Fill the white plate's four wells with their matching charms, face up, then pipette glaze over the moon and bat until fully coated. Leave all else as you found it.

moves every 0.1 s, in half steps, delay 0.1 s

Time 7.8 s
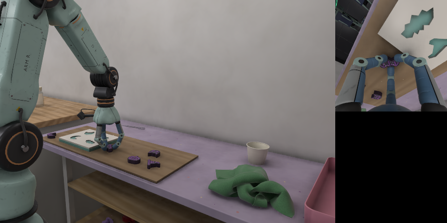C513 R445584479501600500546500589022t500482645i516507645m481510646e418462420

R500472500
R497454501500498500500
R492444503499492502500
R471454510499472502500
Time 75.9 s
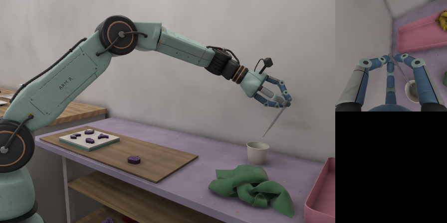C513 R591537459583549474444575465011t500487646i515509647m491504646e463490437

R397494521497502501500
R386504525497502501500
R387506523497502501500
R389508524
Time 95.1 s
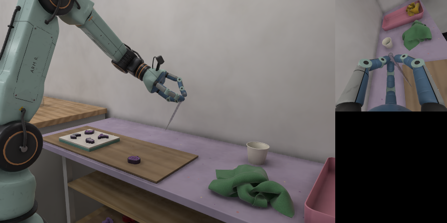C513 R508538476582548468443573463007t500489645i514509647m493503645e423465428

R388508526497504501500
R391508523
R396512523496502503500
R403516522
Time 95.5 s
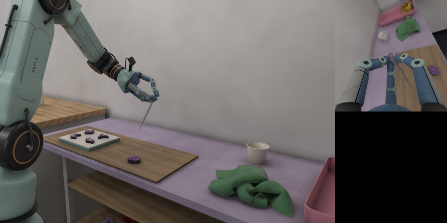C513 R484539481581547466442572462007t500489645i514509647m493503645e419464428

R407520522497504501500
R413522520
R419522521499502502500
R427524518499502502500
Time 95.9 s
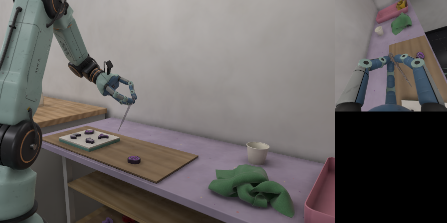C513 R464543485581547465442572462007t500489645i514509647m493503645e417466433

R432526516
R445522513497502501500
R462516510
R482508505
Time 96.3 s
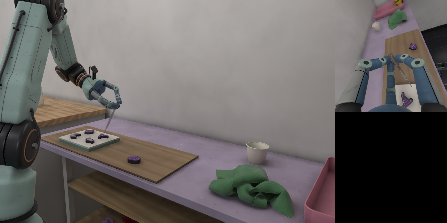C513 R451547488581547463441571461007t500489645i514509647m493503645e414468440

hold
hold
hold
hold
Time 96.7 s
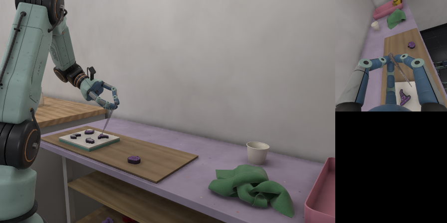C513 R449548489580547463441571461007t500489645i514509647m493503645e413468441

R494502495
R486502491
R477504487i493496497
R472504484
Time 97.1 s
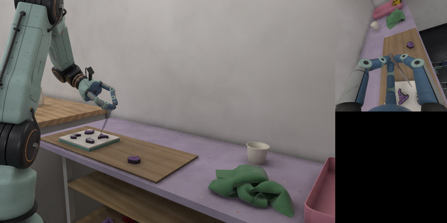C513 R447548487580547463441571461007t500489645i514509647m493503645e413468441

R477504484
R484502488
R492502494
hold
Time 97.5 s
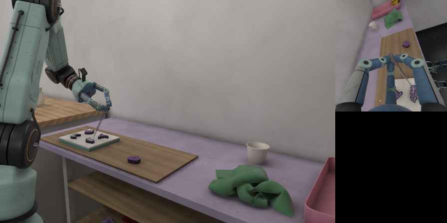C513 R443549485580547463441571461007t500489645i514509647m493503645e412468439

R500500500499500502500
hold
R500500500
Rt500502500i489495495m506501498
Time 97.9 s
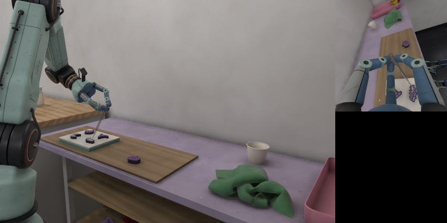C513 R443549484580547463441570461007t500489645i514509647m493503645e412467439

R499500502t501503499i488494494m508500496
R499500502i488494494
Ri489494494
hold
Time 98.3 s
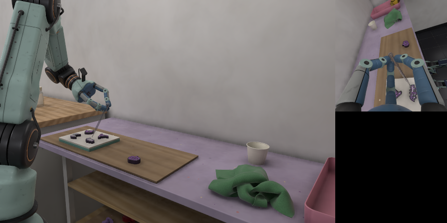C513 R442549485580547463440570461006t500490645i513509647m493502645e412468440

hold
hold
Ri489494495
hold
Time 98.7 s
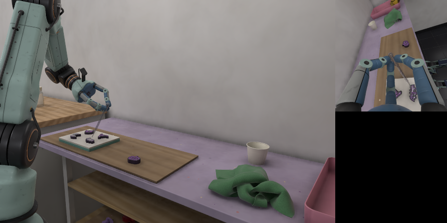C513 R442549485580547463440570461006t500490645i513509647m493502645e412468440

hold
R490500502
R481500502
R479500503
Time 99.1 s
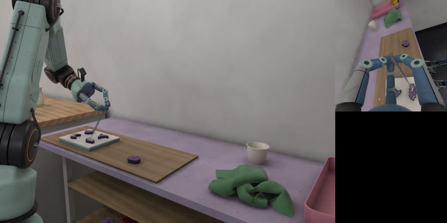C513 R441549485580547463440570461006t500490645i513509647m493502645e411468440

R481500502
R488500501
hold
hold
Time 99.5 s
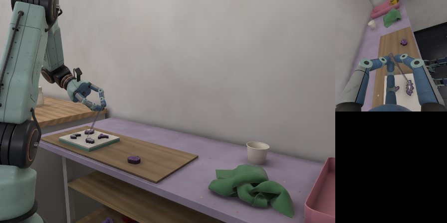C513 R438549485580547463441570461006t500490645i513509647m493502645e410468441

hold
R501500503t501506497i484491491m512499494
R500500504t501509496i482490489m514497492
Rt501508496m515497492
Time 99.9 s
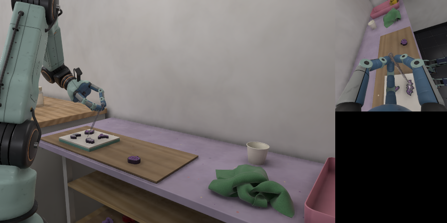C513 R438549486580547463441570461005t500491645i513508647m494502644e410468441

Rt501508496i482489489
Rt501507496
Rt501507496
Rt501507496i482490489
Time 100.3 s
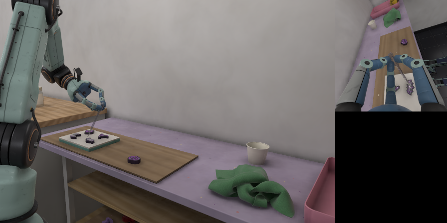C513 R438549486580547463441570461004t500491645i513508647m494502644e410468441

hold
hold
R502484501502502501500
R505470509505502504500
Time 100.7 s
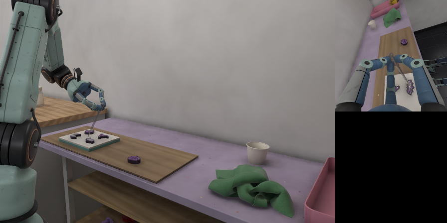C513 R438549486580547463440570461004t500491645i513509647m494502644e410468441

R520476541512502517500
R536492577522504533500
R545506595527506540500
R546516598529506541500
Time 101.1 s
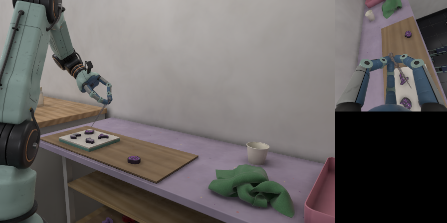C513 R443545497569564467428563471004t500491645i513509647m494502644e412468439

R547526600528506543500
R546530598528506543500
R546536593527506542500
R544540592525506541500
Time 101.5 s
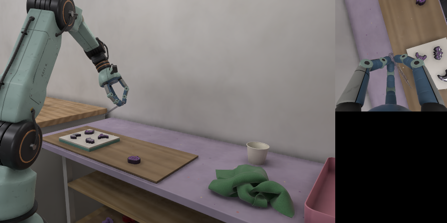C513 R452552519543588479410541487004t500491645i513509647m494502644e418472447

R543546590526508539500t501507496i482489489m514498492
R541550586524508538500
R538552578519506534500
R536556573517506530500
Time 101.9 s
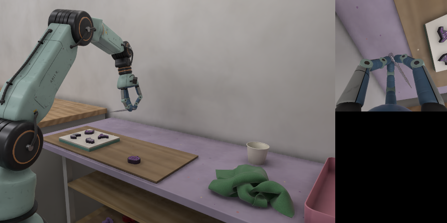C513 R460562538515599492401515498004t500491645i513508647m494502644e427482458

R529558559514504522500
R525560545509502513500
R520558532505502507500
R516558523
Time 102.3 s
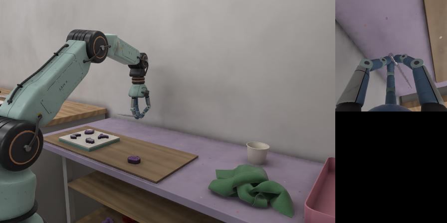C513 R466574550501600499400501501004t500491645i513508647m494502644e435495469

R512552517
R507542512
R504532506t501507497m514499493
R500524500
